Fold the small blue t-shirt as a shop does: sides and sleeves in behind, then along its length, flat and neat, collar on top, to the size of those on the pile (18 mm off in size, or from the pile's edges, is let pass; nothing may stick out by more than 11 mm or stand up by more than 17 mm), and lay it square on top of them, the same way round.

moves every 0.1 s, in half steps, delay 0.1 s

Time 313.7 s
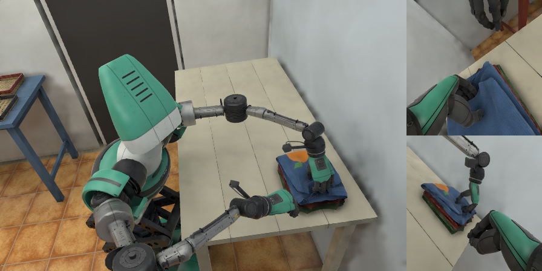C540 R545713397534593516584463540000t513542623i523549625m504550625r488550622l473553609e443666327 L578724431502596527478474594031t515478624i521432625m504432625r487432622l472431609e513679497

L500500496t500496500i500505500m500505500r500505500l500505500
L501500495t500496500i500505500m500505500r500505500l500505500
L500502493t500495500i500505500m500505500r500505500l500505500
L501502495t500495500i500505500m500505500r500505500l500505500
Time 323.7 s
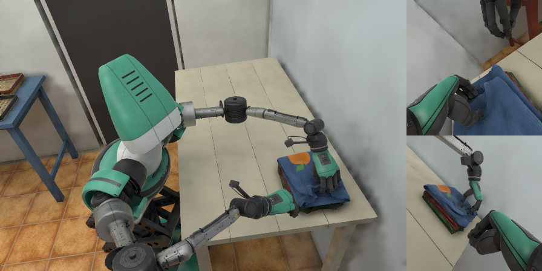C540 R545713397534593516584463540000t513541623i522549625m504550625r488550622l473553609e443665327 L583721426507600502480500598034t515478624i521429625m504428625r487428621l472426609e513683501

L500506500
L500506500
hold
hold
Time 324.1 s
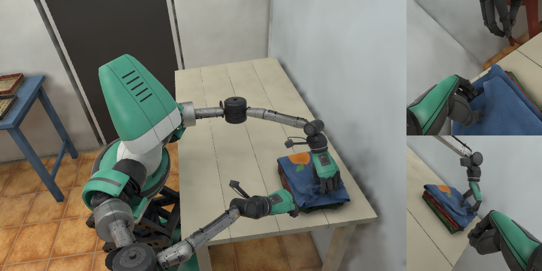C540 R545713397534593516584463540000t513541623i522549625m504550625r488550622l473553609e443665327 L583723426507600502480500598034t515478624i521429625m504428625r487428621l472426609e513684501

hold
Ri501502500 Lt500494500i500504500m500505500r500505500l500505500
hold
Li500505500m500505500r500505500l500505500
Lt500495500i500505500m500505500r500505500l500506500
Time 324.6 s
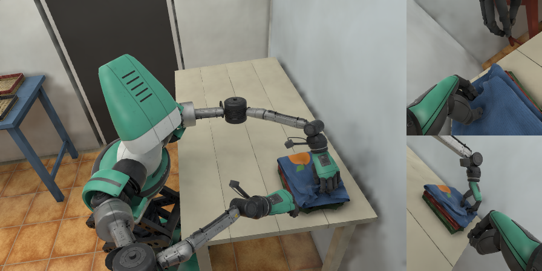C540 R545713397534593516584463540000t513542623i523549625m504550625r488550622l473553609e443665327 L583723426507600502480500598026t515473625i521432625m504432625r487432621l472430609e513684501

Lt500496500i500505500m500505500r500505500l500506500
Lt500496500i500505500m500505500r500505500l501506500
Lt500495500i500505500m500505500r500505500l501506500
Lt500495500i500505500m500505500r500505500l500506500
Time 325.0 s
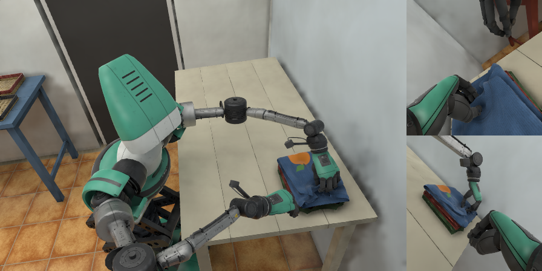C540 R545713397534593516584463540000t513542623i523549625m504550625r488550622l473553609e443665327 L583723426507600502480500598015t515468625i521438625m504438625r487438622l472437610e513684501

Lt500495500i500505500m500505500r500505500l500506500
Lt500495500i500505500m500505500r500505500l500506500
Lt499495500i500505500m500505500r500505500l500506500
Lt499495500i500506500m500505500r500505500l500506500
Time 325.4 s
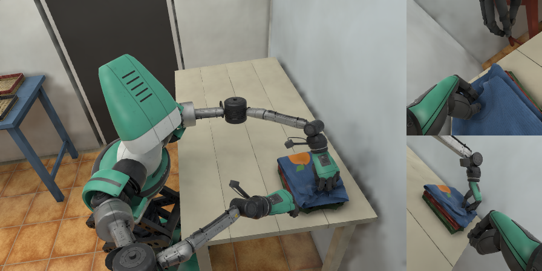C540 R545713397534593516584463540000t513542623i523549625m504550625r488550622l473553609e443665327 L583723426507600502480500598002t515462625i521445626m504445625r487445622l472446610e513684501

Lt500494500i500506500m500505500r500506500l500505499
Lt500492499i500507498m500506499r500506500
Lt500491499i500507498m500506500r500505500
Lt501488496i499507497m500503498
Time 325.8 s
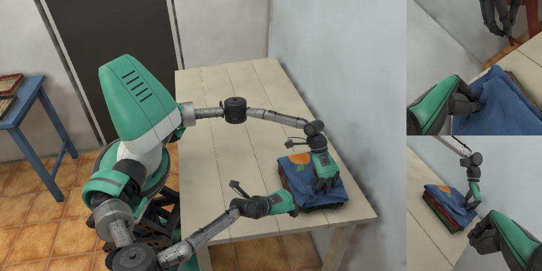C540 R545713397534593516584463540000t513542623i523549625m504550625r488550622l473553609e443665327 L583723426507600502480500598000t514463626i521449626m504449626r487451622l472451609e513684501

Lt503475491i498512495m501506497
Lt504463484i497520491m501511494
Lt505461482i498521490
hold
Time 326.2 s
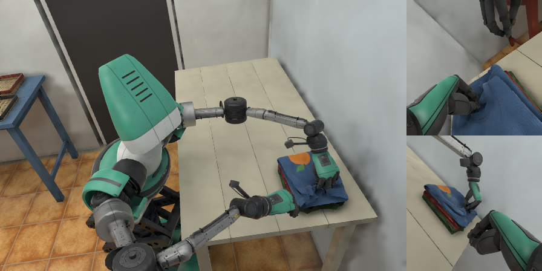C540 R545713397534593516584463540000t513542623i523549625m504550625r488550622l473553609e443665327 L583723426507600502480500598000t514460626i521449626m503450626r487453622l472451609e513684501

hold
hold
Li497522490
hold
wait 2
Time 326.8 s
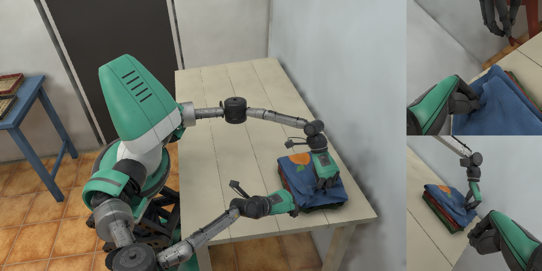C540 R545713397534593516584463540000t513542623i523549625m504550625r488550622l473553609e443665327 L583723426507600502480500598000t514460626i522449626m502451626r487453622l472451609e513684501

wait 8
L500496500
L500492500
L500486500
L500484500
L500482500
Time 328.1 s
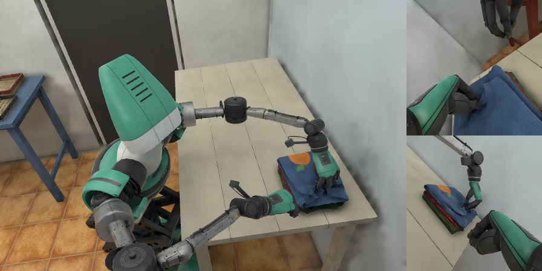C540 R545713397534593516584463540000t513542623i523549625m504550625r488550622l473553609e443666327 L584721426507600502480500598000t514460626i522449626m502451626r487453622l472451609e513683500

L500484500
L498484501
L498484501e500486500
L500486500
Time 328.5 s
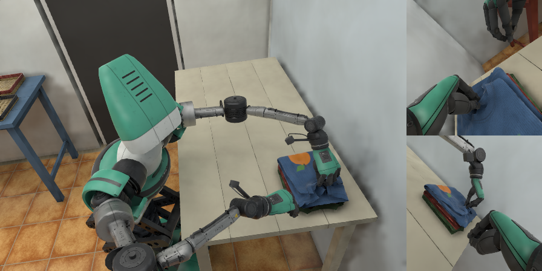C540 R545713397534593516584463540000t513542623i523549625m504550625r488550622l473553609e443665327 L583718426507600502480500598000t514460626i522449626m502451626r487453622l472451609e513682500

L500488500
hold
hold
hold
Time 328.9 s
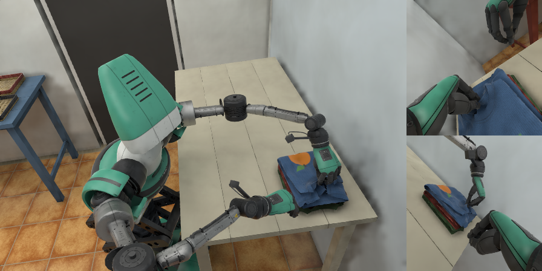C540 R545713397534593516584463540000t513542623i523549625m504550625r488550622l473553609e443665327 L583716426507600502480500598000t514460626i522449626m502451626r487453622l472451609e513680500

hold
L499496498
L499492498
L501490497
L501488497
L500488496
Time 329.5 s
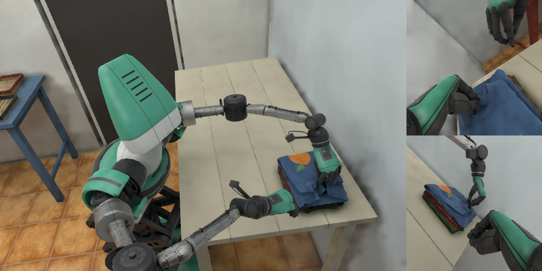C540 R545713398534593516584463540000t513542623i523549625m504550625r488550622l473553609e443665327 L584715426507600502480500598000t514460626i522449626m502451626r487453622l472451609e513679499

L498488497
L499490498
L499490498
hold
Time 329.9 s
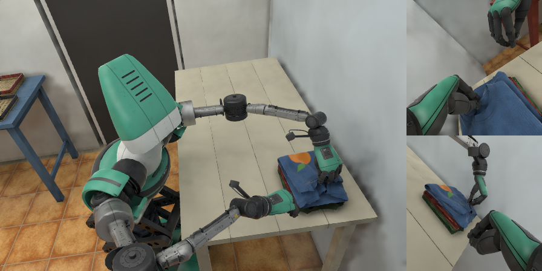C540 R545713398534593516584463540000t513542623i523549625m504550625r488550622l473553609e443665327 L584713426507600502480500598000t514460626i522449626m502451626r487453622l472451609e513678498

hold
Ri500502500
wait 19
R502500499502498499500
R506502499502494496500
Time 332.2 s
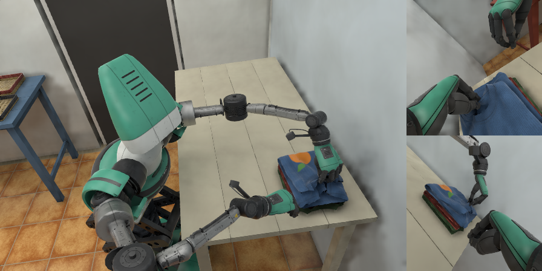C540 R545713398534593516584462540000t513542623i522549625m504550625r488550622l473553609e443665327 L583712425507600502480500598000t514460626i522449626m502451626r487453622l472451609e513678498

R511506498504490495500
R515508498506486494500
R518508496507482493500
R521506496506480491500
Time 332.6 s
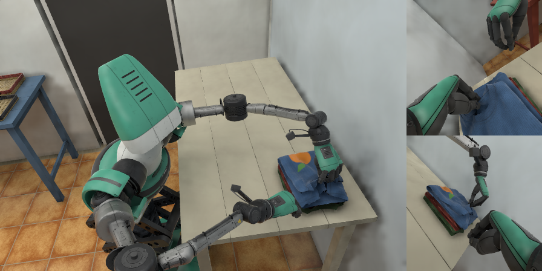C540 R548715397535591522579458545000t513542623i522549625m504550625r488550622l473553609e444667328 L583712425507600502480500598000t514460626i522449626m502451626r487453622l472451609e513678498

R524506497508480490500t499502499
R523508495508480490500
R522510494508480490500
R521510496508480490500i501503500
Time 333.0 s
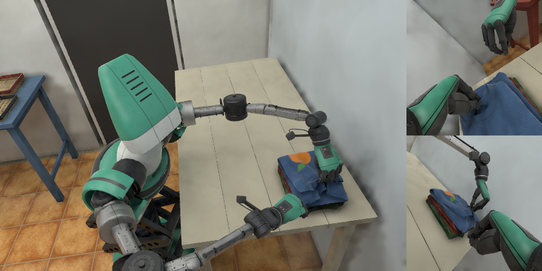C540 R552716397537588531570452553000t513541623i522549625m504550625r488550622l473553609e446677327 L583713425507600502480500598000t514460626i522449626m502451626r487453622l472451609e513678498

R521510499508480490500
R521508496508480490500
R523508495508480490500t500503499
R523508495508480490500
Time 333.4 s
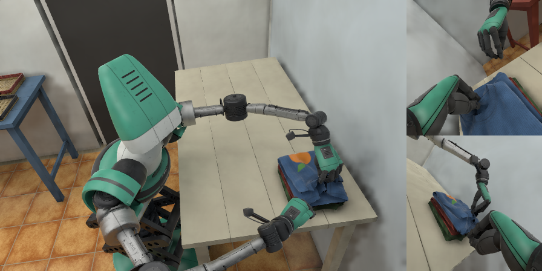C540 R557718397537583542559444559000t513541623i523549625m504550625r488550622l473553609e449692330 L583712425507600502480500598000t514460626i522449626m502451626r487453622l472451609e513678498

R522510498508480490500
R522508498506480491500i500502500
R522508498506482491500
R520506497506484491500
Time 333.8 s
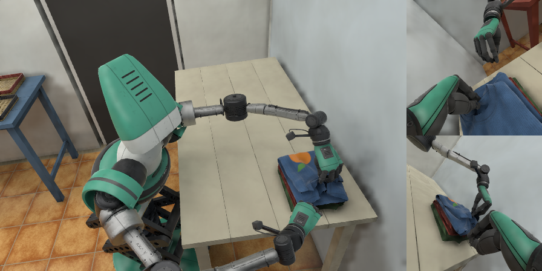C540 R561720396535578552546438563000t513541623i523549625m504550625r488550622l473553609e455700337 L583712425507600502480500598000t514460626i522449626m502451626r487453622l472451609e513678498

R513506499506488494500
R507502500502492496500
R503500501
R500500500500498500500
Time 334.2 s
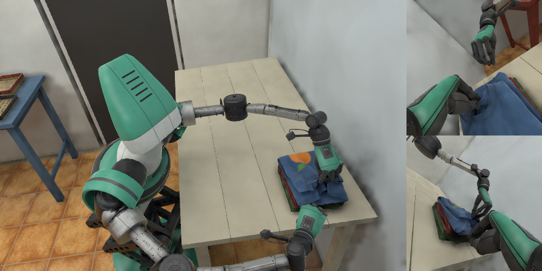C540 R565721396533574558537433565000t513541623i522549625m504550625r488550622l473553609e460703343 L584713425507600502480500598000t514460626i522449626m502451626r487453622l472451609e513678498

hold
hold
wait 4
L499500498
L500500496
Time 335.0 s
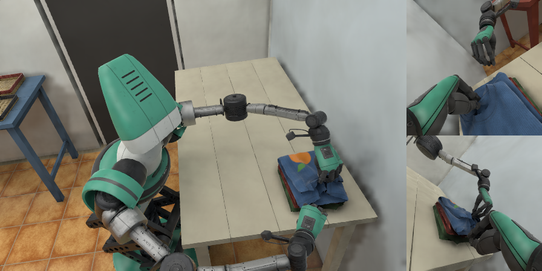C540 R565721396533574558537433565000t513541623i522549625m504550625r488550622l473553609e460703343 L583713425507600502480500598000t514460626i522449626m502451626r487453622l472451609e513678498

L499500494497500499500
L498500492
L497502490497500499500
L495502489
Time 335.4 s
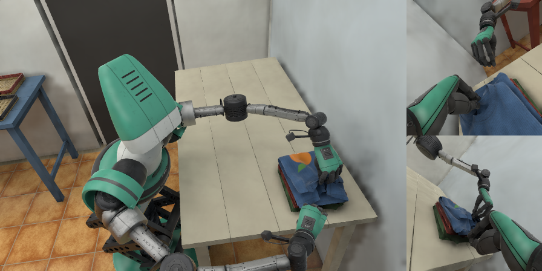C540 R565721396533574558537433565000t513541623i522549625m504550625r488550622l473553609e460703343 L583713424507600500480501598000t514460626i522449626m502451626r487453622l472451609e513679498

Ri501503500 L497502490497500499500
L498502489
L498504489497500499500
R500498500 L497504490
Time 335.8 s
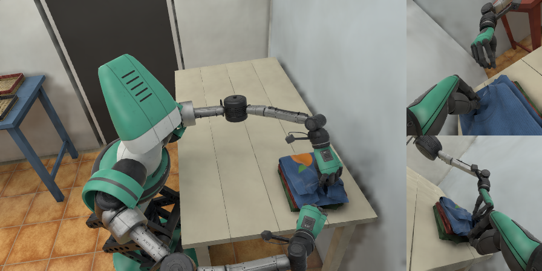C540 R565721396533574558537433565000t513541623i523549625m504550625r488550622l473553609e460703343 L583713422507600499480503598000t514460626i522449626m502451626r487453622l472451609e513679498

L498502492497500499500
L497500490
L498500492497500499500
L499500494
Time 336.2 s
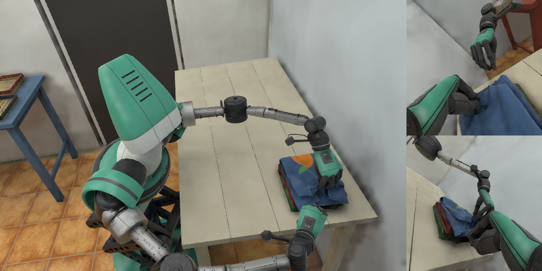C540 R565721396533574558537433565000t513541623i523549625m504550625r488550622l473553609e460703343 L582714420507600497480504598000t514460626i522449626m502451626r487453622l472451609e513680497

hold
hold
Ri500502500
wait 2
R498500497497500502500
R497500490490500503500
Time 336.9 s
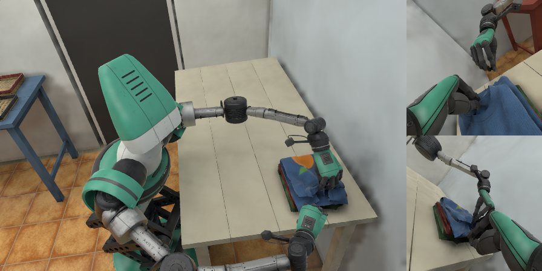C540 R565721396533574558537433565000t513541623i522549625m504550625r488550622l473553609e460702343 L582714419508600497480505598000t514460626i522449626m502451626r487453622l472451609e513680497

R493498485485498507500
R492498479480496510500
R491500477475496513500
R490500476473496514500
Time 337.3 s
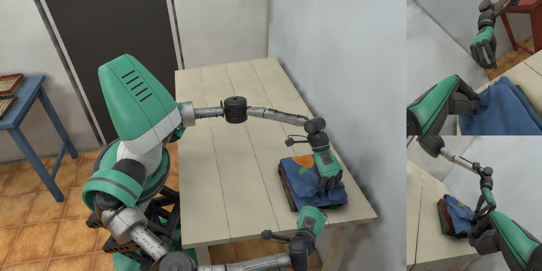C540 R564721393528581551539441571000t513541623i522549625m504550625r488550622l473553609e461699342 L582714419508600497480505598000t514460626i522449626m502451626r487453622l472451609e513680497

R489500474473496514500
R489500474472496512500
R490502476471494513500
R490502476472494515500
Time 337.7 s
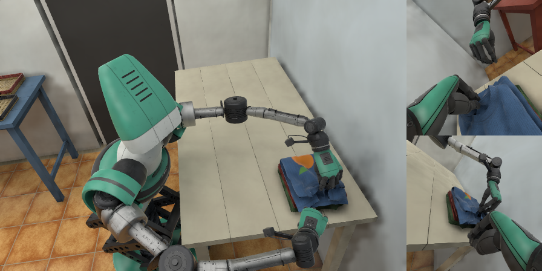C540 R561722387519592535541460582000t513541623i522549625m504550625r488550622l473553609e462692342 L582714419508600497480505598000t514460626i522449626m502451626r487453622l472451609e513680497

R490502476473496514500
R489502474472496512500e510464508
R489500474472496512500
R490500476473496514500i501503500
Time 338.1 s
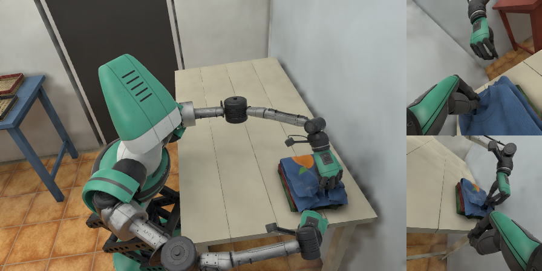C540 R558723380508599514541484590000t513541623i522549625m504550625r488550622l473553609e465683345 L582715419508600497480505598000t514460626i522449626m502451626r487453622l472451609e513681497

R491502477473496514500
R492502479476496510500
R492500484482498509500
R494500490487498506500
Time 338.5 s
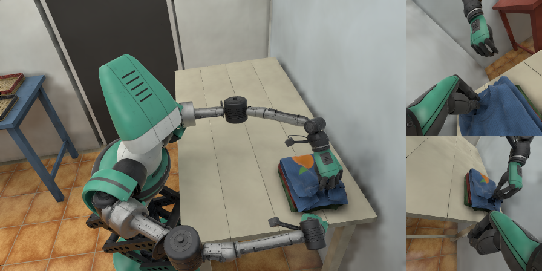C540 R556724375499600498539502592000t513541623i523549625m504550625r488550622l473553609e468680348 L582714419508600497480505598000t514460626i522449626m502451626r487453622l472451609e513681497

R497500495
R499500498
hold
hold
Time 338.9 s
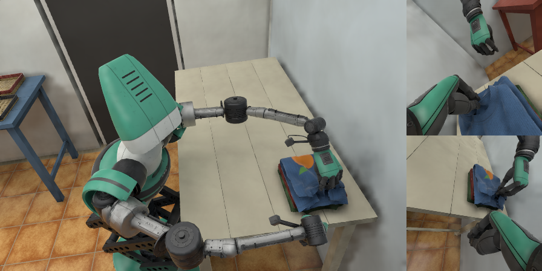C540 R556724373497600492538509592000t513541623i523549625m504550625r488550622l473553609e468679349 L582714419508600497480505598000t514460626i522449626m502451626r487453622l472451609e513681497

hold
Rt499501499
Rt510505498i502517504m500504502r500502500
Rt532519490i505546502m499531508r498514504l497505501
Rt543532477i508575487m498571500r495547503l489525501
Rt535541465i505573472m500587481r495574489l484546494
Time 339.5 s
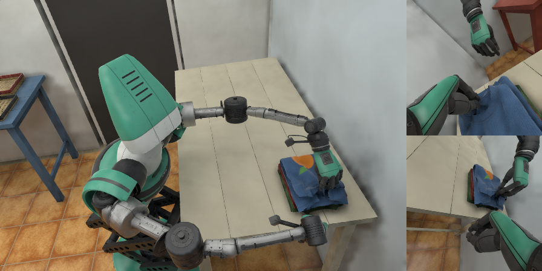C540 R556724373497600492538509592006t535552618i526578630m503569632r486560625l471556610e468679349 L582714419508600497480505598000t514460626i522449626m502451626r487453622l472451609e513681497

Rt511543460i500553467m502570469r497574473l490557479
Rt500530472i498523480m502530480l498543477
Rt496517484m501508493l501522483
Rt496507493i499503496m500504495r500506494l502508492
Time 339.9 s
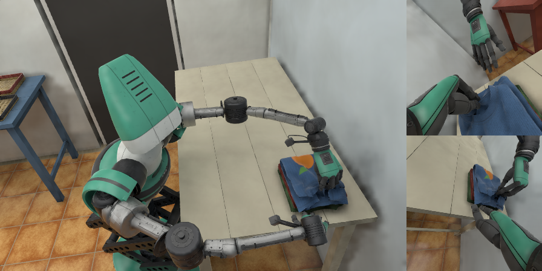C540 R556724374497600492538508592030t557600576i528641600m504649607r482641602l459618591e468679349 L582714419508600497480505598000t514460626i522449626m502451626r487453622l472451609e513681497

Rt498502498r500503497l501504496
R500498500t499502499i500503496l501502498
R503498501t499501501
R505498501500498496500t500500502i500503497
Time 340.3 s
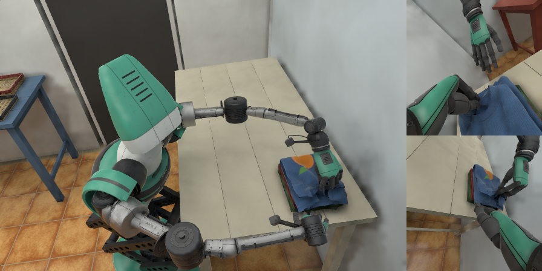C540 R556724373497600492538508592028t555604573i527641600m504653602r482645598l460623585e468679349 L582714419508600497480505598000t514460626i522449626m502451626r487453622l472451609e513681497

R508498502499496494500t498501502
R510498505499496494500t500500501
R511496507499496494500t501500500
R511496510498496492500
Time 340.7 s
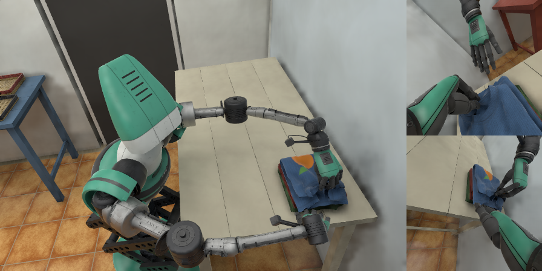C540 R558723374502600491536508593029t555604575i527644597m504653602r482645598l460622585e469679350 L582714419508600497480505598000t514460626i522449626m502451626r487453622l472451609e513681497

R509498511498496492500
R510498513499496491500
R511498514499494491500
R509498515499494491500
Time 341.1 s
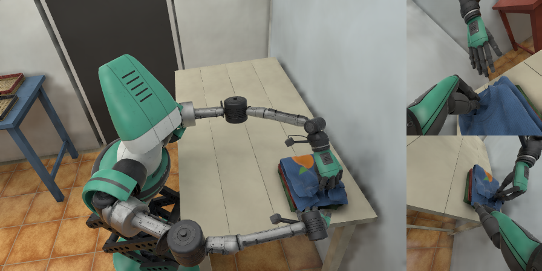C540 R561723377508599490533507594030t556604574i527644597m504653602r482645598l460622585e470679351 L582714419508600497480505598000t514460626i522449626m502451626r487453622l472451609e513681497

R508500516498496492500
R508500516498496492500
R507498519500496493500
R507498519500496493500
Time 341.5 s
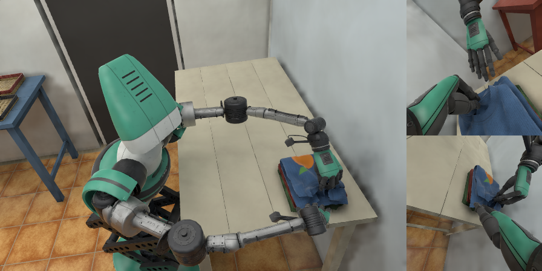C540 R563723380513599489531506595030t556604574i527644597m504653602r482645598l460622585e470679351 L582714419508600497480505598000t514460626i522449626m502451626r487453622l472451609e513681497

R505500520498496492500
R507502524499496494500
R507504526500498496500e505496509
R507510526
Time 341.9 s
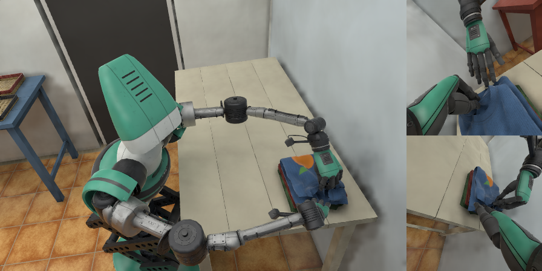C540 R564724385518598489529505596030t556604574i527644597m504653602r482645598l460622585e470680352 L582714419508600497480505598000t514460626i522449626m502451626r487453622l472451609e513680497

R506516525
R502522518
R501520513
R500514507
